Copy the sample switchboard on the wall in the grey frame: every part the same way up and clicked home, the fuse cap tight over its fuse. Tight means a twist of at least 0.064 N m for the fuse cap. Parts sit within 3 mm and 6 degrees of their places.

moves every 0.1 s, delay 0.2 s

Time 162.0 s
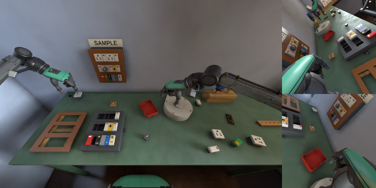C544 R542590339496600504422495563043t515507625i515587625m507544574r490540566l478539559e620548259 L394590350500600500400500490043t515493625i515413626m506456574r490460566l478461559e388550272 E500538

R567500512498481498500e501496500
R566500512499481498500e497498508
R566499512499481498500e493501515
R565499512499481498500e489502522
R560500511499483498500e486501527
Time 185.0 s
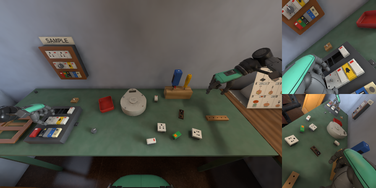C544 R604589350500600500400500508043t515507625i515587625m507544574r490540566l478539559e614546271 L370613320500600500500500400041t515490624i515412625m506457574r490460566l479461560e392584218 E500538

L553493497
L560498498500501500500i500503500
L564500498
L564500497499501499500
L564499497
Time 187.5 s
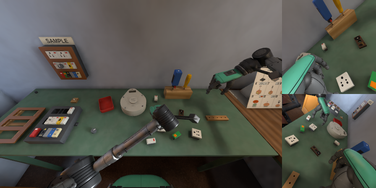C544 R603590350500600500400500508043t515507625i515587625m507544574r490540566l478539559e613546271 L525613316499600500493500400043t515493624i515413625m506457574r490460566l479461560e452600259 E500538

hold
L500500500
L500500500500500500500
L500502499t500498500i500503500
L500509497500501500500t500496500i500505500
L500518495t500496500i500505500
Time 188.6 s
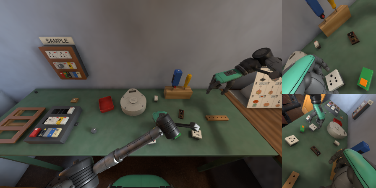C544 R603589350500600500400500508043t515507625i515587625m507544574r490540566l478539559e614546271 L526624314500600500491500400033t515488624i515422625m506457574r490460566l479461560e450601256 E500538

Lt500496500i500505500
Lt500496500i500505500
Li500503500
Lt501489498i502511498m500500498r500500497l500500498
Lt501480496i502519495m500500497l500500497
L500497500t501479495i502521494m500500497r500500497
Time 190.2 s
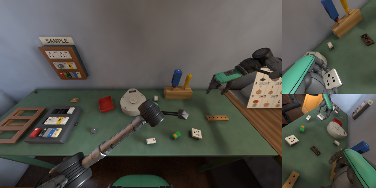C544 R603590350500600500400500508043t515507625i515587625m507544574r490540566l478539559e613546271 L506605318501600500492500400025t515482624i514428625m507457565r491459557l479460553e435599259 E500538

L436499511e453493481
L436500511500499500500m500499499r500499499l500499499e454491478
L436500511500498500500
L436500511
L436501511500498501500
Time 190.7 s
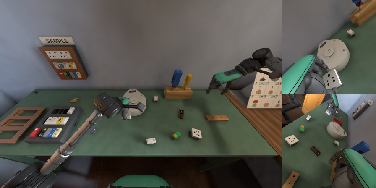C544 R603590350500600500400500508043t515507625i515587625m507544574r490540566l478539559e613546271 L472605323500600500494500400025t515482624i514428625m507455563r490458556l478458551e411596249 E500538

L436500511
L436500511500498500500
L436500511
L436500511500498500500
L436500511
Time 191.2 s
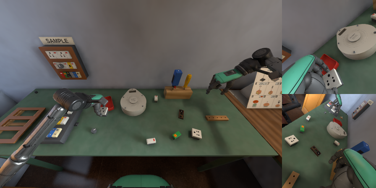C544 R603590350500600500400500508043t515507625i515587625m507544574r490540566l478539559e613546271 L438605328500600500497500400026t515482624i514428625m507455563r490458556l478458551e394587236 E500538

L436500511
L436500511501498501500
L437500511
L438500510
L441501510500499500500
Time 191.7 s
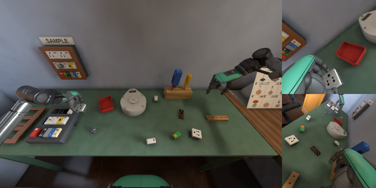C544 R603590350500600500400500508043t515507625i515587625m507544574r490540566l478539559e614546271 L405605334500600500499500400026t515482624i514428625m507455563r490458556l478458551e387580230 E500538

L451505508
L464510506
L480512504500499501500
L493510501
L499506500
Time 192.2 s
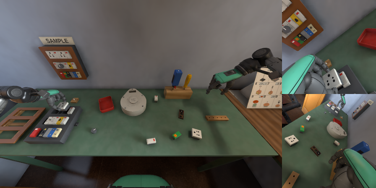C544 R603590350500600500400500508043t515507625i515587625m507544574r490540566l478539559e614546271 L379607338500600500500500400026t515482624i514428625m507455563r490458556l478458551e385577232 E500538

hold
hold
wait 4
L501499500
hold
hold
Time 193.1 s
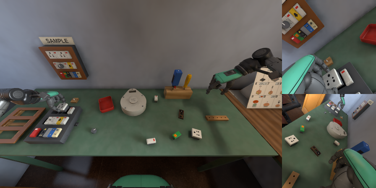C544 R603590350500600500400500508043t515507625i515587625m507544574r490540566l478539559e614546271 L378610338499600500501500400026t515482624i514428625m507455563r490458556l478458551e385577232 E500538

hold
L500501500501501500500
L499503499
L500506499
L500507500501500500500
L500508500
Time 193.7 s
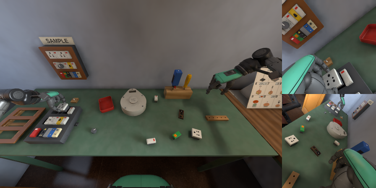C544 R603590350500600500400500508043t515507625i515587625m507544574r490540566l478539559e613546271 L378610338499600500500500400026t515482624i514428625m507455563r490458556l478458551e386578231 E500538

L500507500
L500505500
L500504500
L500505500t500478495r500499500
L500505500
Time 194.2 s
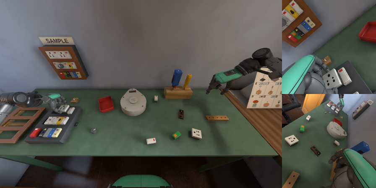C544 R603590350500600500400500508043t515507625i515587625m507544574r490540566l478539559e614546271 L379614338499600501500501400026t515482624i514428625m507455563r490458556l478458551e386579231 E500538

L500503500
hold
L500500499
hold
hold
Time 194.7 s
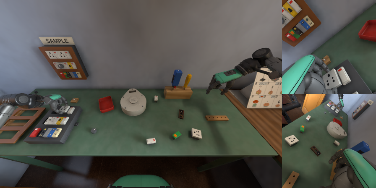C544 R603590350500600500400500508043t515507625i515587625m507544574r490540566l478539559e613546271 L378616338499600501500501400025t514482624i514428625m507455563r490457556l478458551e387580231 E500538

L500502499500499500500
L500503499500497500500
L501504500
L500504500
L500503499
L500503499
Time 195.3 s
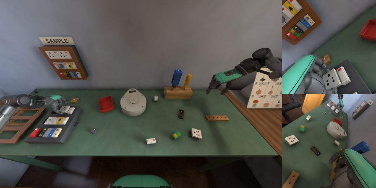C544 R603590350500600500400500508043t515507625i515587625m507544574r490540566l478539559e613546271 L379617338499600501502501400025t513482624i515428625m507455563r490457556l478458551e387580231 E500538

hold
Lt503479496
hold
hold
L500502499t501489499i502512498
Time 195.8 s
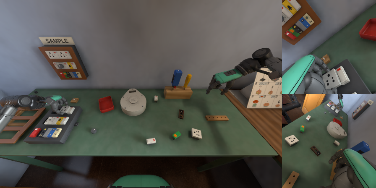C544 R603590350500600500400500508043t515507625i515587625m507544574r490540566l478539559e613546271 L379617338499600502502502400025t514482624i515428625m507455563r490457556l478458551e387580230 E500538

L500504500t499500500i500501500
Lt500501500i500499500
Lt500501500i500499500
L499496500t500502500i500498500
L499489501t500502500i500498500
L499483507503500500500t501506500i500492500m500501504r500500503l501502502
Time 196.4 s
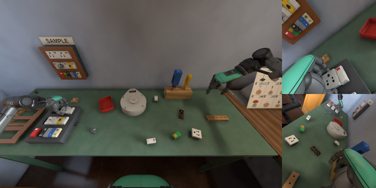C544 R603590350500600500400500508043t515507625i515587625m507544574r490540566l478539559e613546271 L379619338499600501502501400029t513484624i515425625m507455563r490457556l478458551e387581230 E500538

L499483512506500500500t501505500i500493500m500502507r500501504l500501503
L499488517509500501500t501502500i500496500m500502507r500503505l500502506
L499495519509500501500t501500500m500500506r500502505l500501504
L500501514507500500500m500500505r500500504
L500504507r500499503l501500502
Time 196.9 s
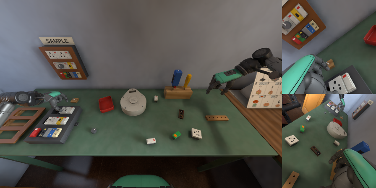C544 R603590350500600500400500508043t515507625i515587625m507544574r490540566l478539559e613546271 L378612344498599510502510401036t514489624i514418625m507457570r490459561l478460556e388581233 E500538

L500507501r500500502
L500508499r500500502l500500502
L500510499r500501501
L500512500
L500513500r500500501
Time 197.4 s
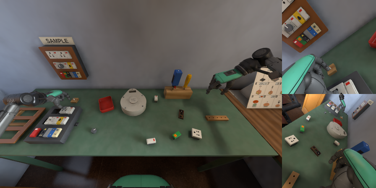C544 R603590350500600500400500508043t515507625i515587625m507544574r490540566l478539559e613546271 L378614347498599515502515401035t515488624i514418625m507457574r490459565l478461559e389582234 E500538

L500513500
hold
Lt501501501
hold
hold
L500505499t501507501i500495500
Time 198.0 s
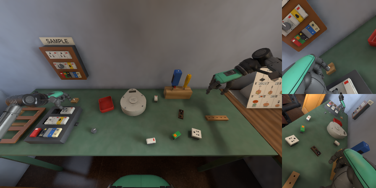C544 R603590350500600500400500508043t515507625i515587625m507544574r490540566l478539559e613546271 L378615348498599514502514401035t515488624i514418625m507457574r490459566l478461559e389582234 E500538

L500499499t501508500
L504489500t502509500
L511480502t501508500
L527481504500501500500t500501500
L543489506499501500500t499498500
L555495509498501500500t499496500
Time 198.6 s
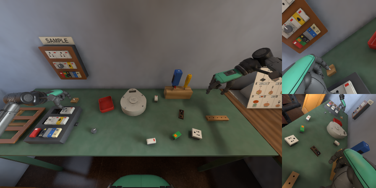C544 R603589350500600500400500508043t515507625i515587625m507544574r490540566l478539559e614546271 L383610348499599514502514401046t516497625i514414625m507457574r490459566l478461559e389582235 E500538

L562498511498501500500
L565499511498502500500
L566499510
L566499510498501499500
L566499510498501499500
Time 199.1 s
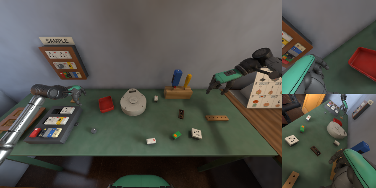C544 R603590350500600500400500508043t515507625i515587625m507544574r490540566l478539559e614546271 L411609353499599511500511401043t515493625i514414625m507457574r490459566l478461559e396587244 E500538

L565499510498502500500
L565499510498502500500
L566499510498502500500
L566498510
L565499510499501500500
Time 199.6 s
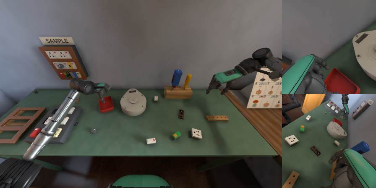C544 R603590350500600500400500508043t515507625i515587625m507544574r490540566l478539559e614546271 L449609359499600507498507400043t515493625i514414625m507457574r490459566l478461559e413592260 E500538

L565499510498502500500
L566499509
L566498509499502499500e534486528
L566499509498502499500e524475533
L564499510498501500500e526470533
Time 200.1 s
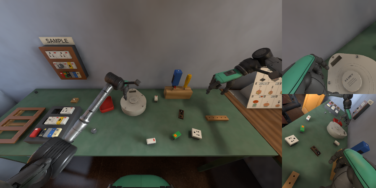C544 R603590350500600500400500508043t515507625i515587625m507544574r490540566l478539559e613546271 L480609364500600505495505400043t515493625i514413625m507457574r490459566l478461559e433589275 E500538

L564499510e539474526
L564500509499501499500e547477518
L559506507498502499500e543474515
L549511506e534471513
L531512505e522479508
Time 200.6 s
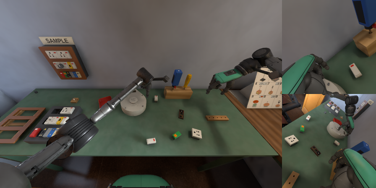C544 R603590350500600500400500508043t515507625i515587625m507544574r490540566l478539559e613546271 L517609370500600500493500400043t515493625i514413625m507457574r490459566l478461559e453574288 E500538

L515510503e511490504
L505507501
hold
hold
hold
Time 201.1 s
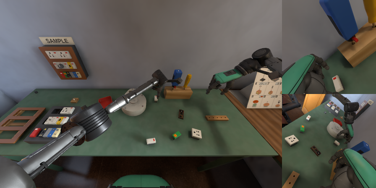C544 R603590350500600500400500508043t515507625i515587625m507544574r490540566l478539559e613546271 L526614372500600500493500400043t515493625i514413625m507457574r490459566l478461559e460568290 E500538

L497510499500502500500i500502500e494501501
L494520499499504500500t500498500i500505500e490502502
L494525499499503500500e491501501
L497524499500502500500i500505500e495500501
L499517499t500498500i500505500e498498501
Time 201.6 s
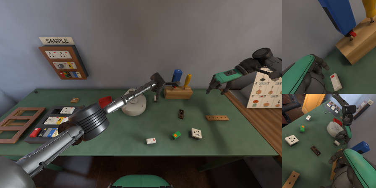C544 R603589350500600500400500508043t515507625i515587625m507544574r490540566l478539559e614546271 L524620371500600500489500401039t515492625i514418625m507457574r490459566l478461559e457569291 E500538

L499509499t500498500i500505500e499498501
L500502500t500498500i500505500e500498501
L500501500t500497500i500505500
L500500500t500497500i500506500
Lt500496500i500506500
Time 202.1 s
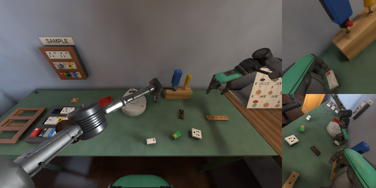C544 R603590350500600500400500508043t515507625i515587625m507544574r490540566l478539559e613546271 L524626371500600500488500401033t515489625i515425625m507457574r490459566l478461559e457568291 E500538

Lt500496500i500506500
Lt500495500i500503500
L500496500t500493499i501508498r500500499l501500500
L499491500t501485498i502516496m500500497r500500497l501500498e496494504
L498478500t502478495i504522493e489485509
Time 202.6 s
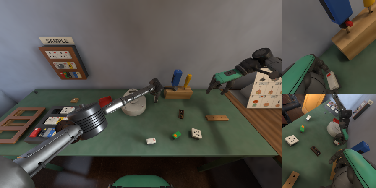C544 R603590350500600500400500508043t515507625i515587625m507544574r490540566l478539559e613546271 L524625371500600500488500401028t515486625i515429626m507457574r490459566l478461559e456568291 E500538

L494467499t502478496m500500497r500500497l501500497e483482511
L482460496t501476495i503523493m500500497r500500497
L467461493m500500497l500500498
L450470490499499500500t502477495m500500497r500500497l500500498
L439483488499498500500
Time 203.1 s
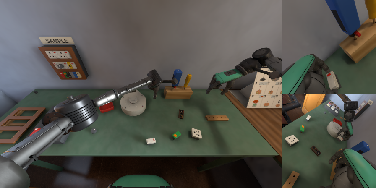C544 R603590350500600500400500508043t515507625i515587625m507544574r490540566l478539559e613546271 L517609370500600501488501401026t515485624i514431625m507457569r491460562l479460556e444562295 E500538

L433493487m500500497r500500497l500499498
L433498487499499500500
L433500487499498500500m500500497r499499497l500499498
L433501487
L433501487
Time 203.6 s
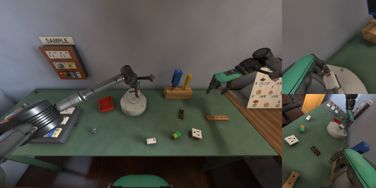C544 R603590350500600500400500508043t515507625i515587625m507544574r490540566l478539559e614546271 L484604362501600501491501400026t515485624i514431625m507457565r490459558l479459553e414564287 E500538

L432501487499498501500t501477496m500499499r500499499l500499499e452490467
L433500487e455485465
L433500487500498500500e458483462
L434500486m500499499r500498499
L434500486499498500500
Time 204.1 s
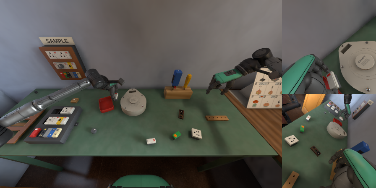C544 R603590350500600500400500508043t515507625i515587625m507544574r490540566l478539559e613546271 L449605355500600500494500400026t515485624i514431625m507456563r490458556l478458551e389559268 E500538

L434500487
L434500488500498500500
L434500487
L434500487500498500500
L433500487
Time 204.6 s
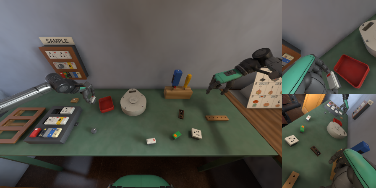C544 R603590350500600500400500508043t515507625i515587625m507544574r490540566l478539559e613546271 L415605347500600500497500400027t515485624i514431625m507455562r490457556l478458551e375548248 E500538

L434500487499498500500
L435500487
L438501488500498500500
L447505490
L461510492
